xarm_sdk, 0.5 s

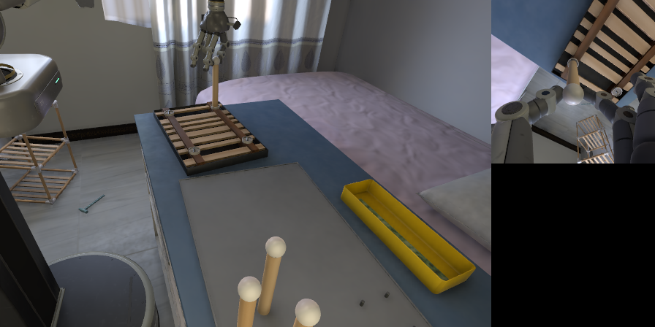R 616 499 1023, -1 0 -100, -74 -67 0, 26, tips 0 -26 175, 30 95 176, 0 23 178, -30 96 176. Base. Camera 406 -676 1366, 25 78 -57, 96 -25 7
arm.set_servo_cartesian([615.8, 499.1, 1022.8, 179.8, 0.2, -47.6])
arm.set_gripper_position(145)
arm.move_thumb(0.0, -26.0, 175.1)
arm.move_index(30.3, 95.3, 176.4)
arm.move_middle(0.0, 23.3, 177.7)
arm.move_ring(-30.3, 95.7, 175.8)
base.move(0.0, 0.0, 0.0)

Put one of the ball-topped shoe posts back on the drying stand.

arm.set_servo_cartesian([616.9, 498.2, 1021.7, 179.9, 0.0, -30.8])
arm.set_gripper_position(189)
arm.move_thumb(0.0, -30.6, 175.4)
arm.move_index(30.3, 95.5, 176.5)
arm.move_middle(0.0, 27.8, 178.2)
arm.move_ring(-30.3, 95.4, 175.9)
base.move(0.1, 0.0, 0.0)
